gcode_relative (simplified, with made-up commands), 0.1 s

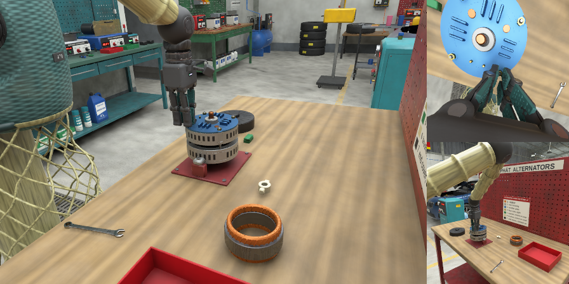R 648 -226 150, 1 -1 -100, -30 -95 1, 9. Camera 802 -954 424, -10 90 -42, 100 9 -4

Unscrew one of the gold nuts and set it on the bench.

G91 G1 X0.1 Y-2.5 Z0.0 A0.1 B-0.1 C11.1 S6.4
